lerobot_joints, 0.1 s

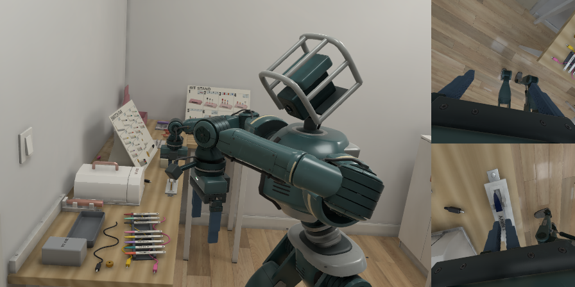R joints 96 107 -104 92 -92 81 -88, 263 -627 62, 1 0 -100, -96 29 -1, 11. L joints 125 53 -104 107 -66 98 -127, 410 239 278, 0 0 -100, 0 -100 0, 110. Torso joints 331. Base. Camera 700 1053 712, -33 -90 -28, -94 32 9
{"right_j1.pos": 96.1, "right_j2.pos": 106.7, "right_j3.pos": -104.1, "right_j4.pos": 91.5, "right_j5.pos": -92.1, "right_j6.pos": 81.4, "right_j7.pos": -87.9, "right_grip.pos": 10, "left_j1.pos": 125.0, "left_j2.pos": 53.0, "left_j3.pos": -104.0, "left_j4.pos": 107.1, "left_j5.pos": -66.0, "left_j6.pos": 97.7, "left_j7.pos": -126.7, "left_grip.pos": 100, "t1.pos": 330.7, "forward.pos": 0.0, "left.pos": 0.0, "turn_left.pos": 0.0}

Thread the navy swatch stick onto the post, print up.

{"right_j1.pos": 95.8, "right_j2.pos": 106.6, "right_j3.pos": -104.5, "right_j4.pos": 91.3, "right_j5.pos": -91.9, "right_j6.pos": 80.7, "right_j7.pos": -88.1, "right_grip.pos": 0, "left_j1.pos": 125.0, "left_j2.pos": 53.0, "left_j3.pos": -104.0, "left_j4.pos": 107.1, "left_j5.pos": -66.0, "left_j6.pos": 97.7, "left_j7.pos": -126.7, "left_grip.pos": 100, "t1.pos": 330.7, "forward.pos": -0.1, "left.pos": 0.0, "turn_left.pos": 0.0}
